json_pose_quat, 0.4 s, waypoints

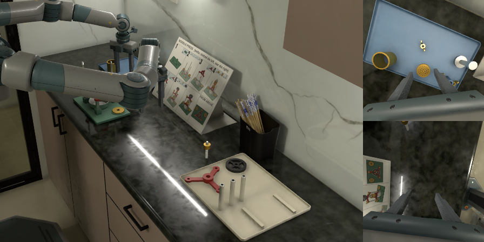R 640 -199 135, 0 0 -100, -100 3 0, 79. L 769 306 51, 0 0 -100, 50 -87 0, 70. Base. Camera -197 -1746 1140, 46 72 -52, 85 -53 1
{"right": {"position": [0.640, -0.199, 0.135], "rotation": [0.000, -0.696, 0.719, 0.000], "gripper": 0.079}, "left": {"position": [0.769, 0.306, 0.051], "rotation": [0.002, -0.966, -0.259, -0.001], "gripper": 0.070}, "base": [0.000, 0.000, 0.000]}

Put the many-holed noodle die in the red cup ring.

{"right": {"position": [0.640, -0.199, 0.136]}, "left": {"position": [0.768, 0.307, 0.037], "rotation": [0.002, -0.966, -0.259, 0.000], "gripper": 0.064}}
